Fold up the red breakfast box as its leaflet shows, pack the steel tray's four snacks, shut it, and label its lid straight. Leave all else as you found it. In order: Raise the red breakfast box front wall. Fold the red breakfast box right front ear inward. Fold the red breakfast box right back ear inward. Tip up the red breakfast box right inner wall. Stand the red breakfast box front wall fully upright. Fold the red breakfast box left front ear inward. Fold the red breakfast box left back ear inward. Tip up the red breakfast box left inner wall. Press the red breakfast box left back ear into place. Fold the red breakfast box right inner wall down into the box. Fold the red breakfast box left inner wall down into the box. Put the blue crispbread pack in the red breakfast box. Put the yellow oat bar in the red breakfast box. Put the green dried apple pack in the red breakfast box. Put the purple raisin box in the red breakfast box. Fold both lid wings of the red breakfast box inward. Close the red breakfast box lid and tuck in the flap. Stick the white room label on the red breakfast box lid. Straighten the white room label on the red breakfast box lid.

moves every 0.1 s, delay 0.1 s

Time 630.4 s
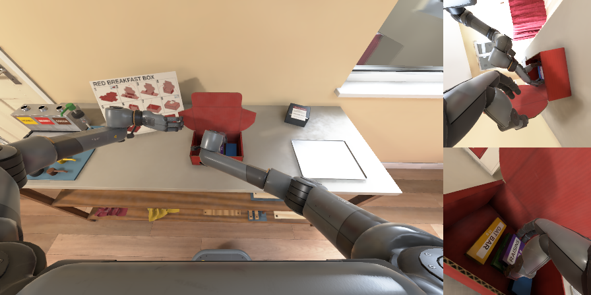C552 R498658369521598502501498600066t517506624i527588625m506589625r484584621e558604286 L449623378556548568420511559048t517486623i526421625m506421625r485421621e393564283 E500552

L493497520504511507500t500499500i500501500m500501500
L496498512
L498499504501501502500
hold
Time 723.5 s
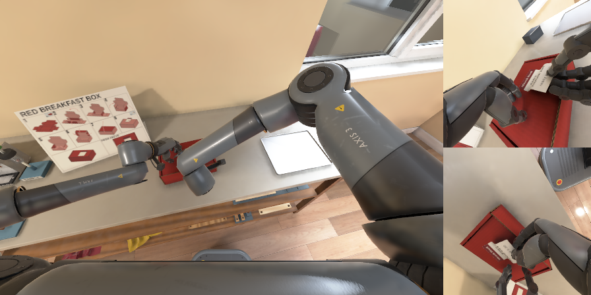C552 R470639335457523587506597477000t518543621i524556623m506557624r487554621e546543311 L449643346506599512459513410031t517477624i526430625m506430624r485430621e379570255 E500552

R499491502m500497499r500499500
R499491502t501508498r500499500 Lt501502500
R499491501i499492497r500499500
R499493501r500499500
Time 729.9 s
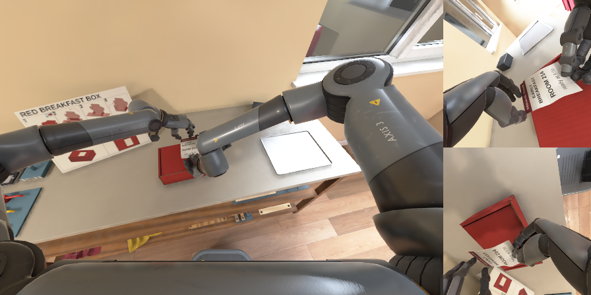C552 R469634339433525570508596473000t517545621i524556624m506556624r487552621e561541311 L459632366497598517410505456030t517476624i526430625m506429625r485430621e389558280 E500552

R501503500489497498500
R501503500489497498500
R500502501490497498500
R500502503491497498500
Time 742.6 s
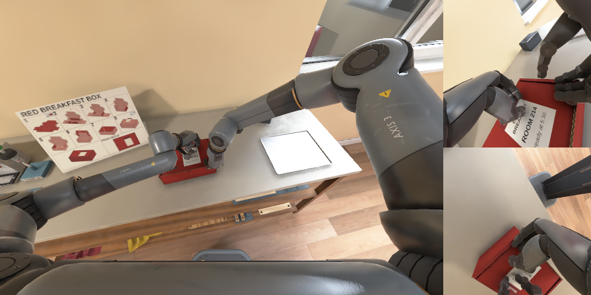C552 R489641347457564564517576437020t517529623i525564625m506566625r486565621e563534311 L468644357506599513458514410016t519467623i525435624m506435624r486435621e390586267 E500552

L486505488t498508502
L494505483t497508501
L503506481t497508501
Ri502521502m500503501 L509506484t498508501
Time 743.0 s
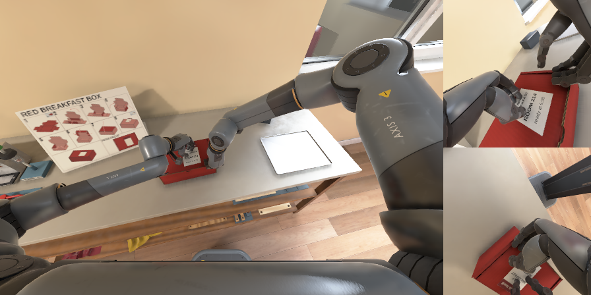C552 R489641347457564564517576437020t517529623i525564625m506566625r486565621e563534311 L463644351506599513458515410018t518469624i525435624m506435624r486435621e386584261 E500552

L515506490
Rm500503500 L520506499e509510507
L523506504e512511512
Rm500503500 L523507506
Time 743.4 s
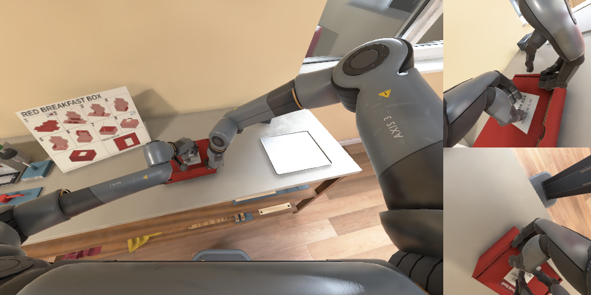C552 R489641347457564564517576437020t517529623i525564625m506566625r486565621e563534311 L469644347505599513458514410025t512476624i525435624m506435624r486435621e388586261 E500552

Ri502522502 L517503506t505499500
Rm500503501 L509495506t506497500
R501506501 L498487505t505497499i500499500m500498500r500498500
R501497501i502522501 L487482504t501497499
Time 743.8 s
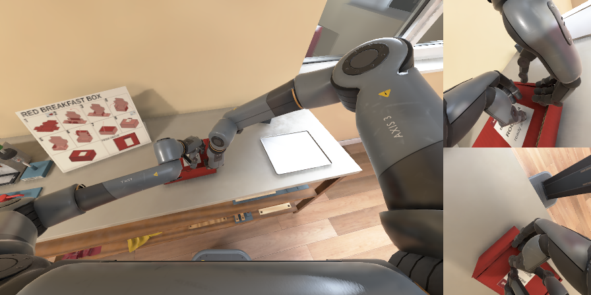C552 R489641347457563564517576437019t517529623i525564625m506565624r486565621e563533311 L475643348505599512458513410025t517477624i525435624m506435624r486435621e392589266 E500552

R503488501t500498501i502524501m500504501r500502500 L476483502t499500499i500497500m500496500r500496500
R509481499t500498500i502520500m500501500 L467483500
R514477498t500495500i501514499m500502499r500504500 L462483498t499503500i500495500m500496500r500496500
R518478498i500495499m500500499 L461483497
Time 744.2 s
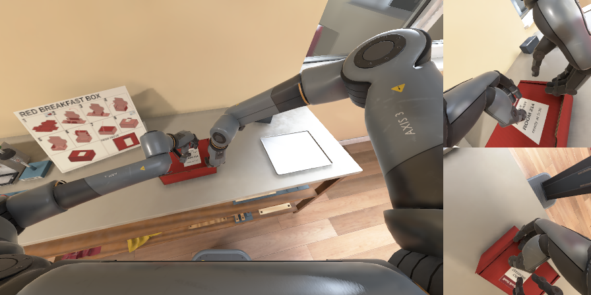C552 R491636346457564564517575437033t517528624i527585626m506569625r486566621e566530308 L466635348506599512458514410027t517475623i525432624m506432624r485431621e386581261 E500552

R521482498t500494500i499487499m500503499r500505500 L460484498t500504500i500495500m500496500r500496500
R523485499i499486499m500503500 L459485499t500504500m500496500r500496500e484459483
R523485500t500495500i499494499m500505500r499506500 L459485499t500504500i500496500m500496500r500496500
R522484500 L460483499t500504500i500497500m500496500r500496500
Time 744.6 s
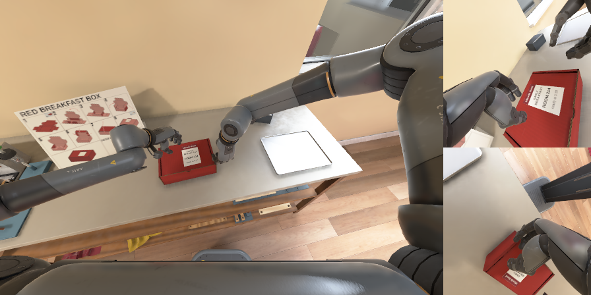C552 R500627346457563564517576437036t517522623i526577625m506571624r485571621e576524305 L449628347506599513458514410035t517479623i526427624m506427624r485427621e377565254 E500552

R522484499t500495500i500503500m500505500r500505500 L460483498t500504500i500496500m500496500r500496500
R523485499t500496500m500504500r500504500e520489487 L460484498t500505500i500496500m500496500r500496500
R522486499t500496500i500503500m500504500r500504500 L465486498m500497500r500497500
R519487500t500496500i500503500m500503500r500503500 L473490499t500503500i500497500m500497500r500497500
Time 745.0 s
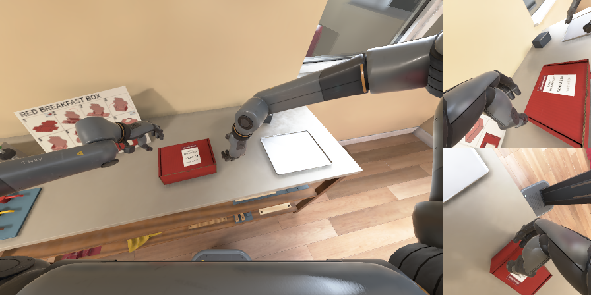C552 R510620346457563564517576437043t517517623i526577624m506577624r485577621e586520299 L432621347506599513458514410044t517483623i526423624m506423624r485422621e375547246 E500552

R514490500 L482494500
R507495500 L492497501r500499500
Rm500501500
hold
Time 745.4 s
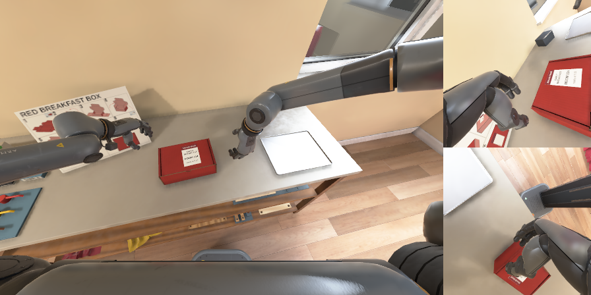C552 R516616345457563564517576437050t517514623i527580624m506580625r484580621e591518295 L423618347506599513458514410050t517486623i527420624m506420624r484420621e375539244 E500552

hold
hold
hold
R501500500 L501500498
L501499497
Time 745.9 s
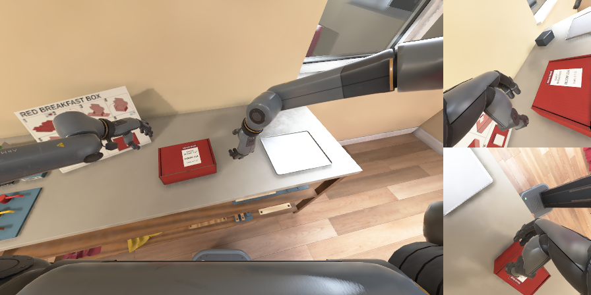C552 R516616345457564564517576437050t517513623i527580624m506580625r484580621e591518295 L423618347506599512458514410050t517486623i527420624m506420624r484420621e375539244 E500552

R501500499 L500499498
hold
hold
hold
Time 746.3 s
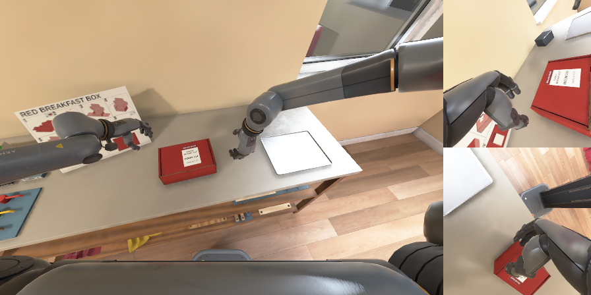C552 R516616345457564564517576437050t517513623i527580624m506580625r484580621e592518295 L423618346506599512458514410050t517486623i527420624m506420624r484420621e375538243 E500552

hold
hold
hold
hold
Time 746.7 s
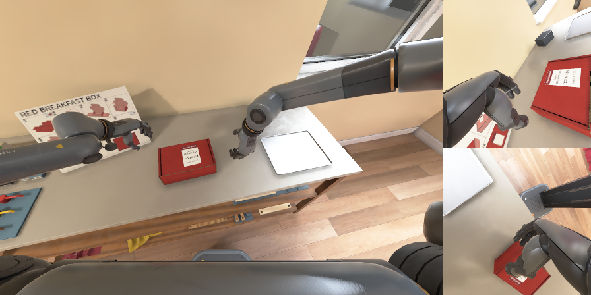C552 R516616345457563564517576437050t517513623i527580624m506580625r484580621e592518295 L423618346506599512458514410050t517486623i527420624m506420624r484420621e375538243 E500552

hold
hold
